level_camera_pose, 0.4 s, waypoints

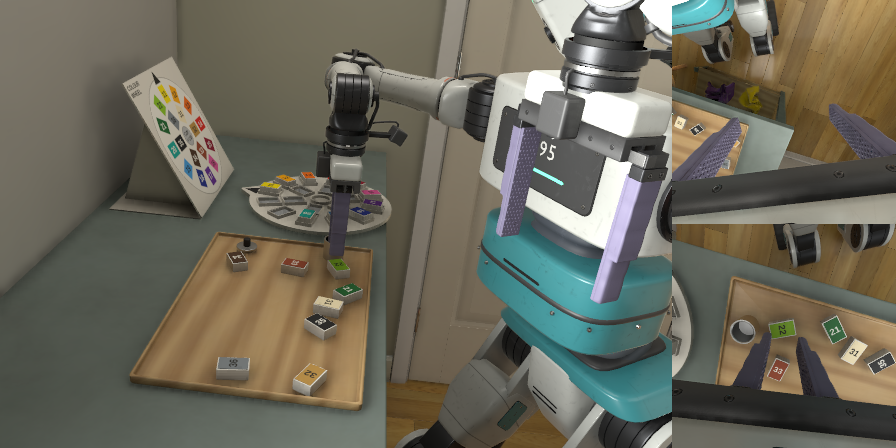R 41 481 983, -1 100 1, 4 1 -100, 37. L 237 266 554, 0 100 0, 41 0 -91, 128. Base. Camera 551, 3 41 91, 100 -8 0
R510620496499600501504501400037 L559566388500600500541500409128 B500500500

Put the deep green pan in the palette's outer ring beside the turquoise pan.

R514621482500600500551500414037
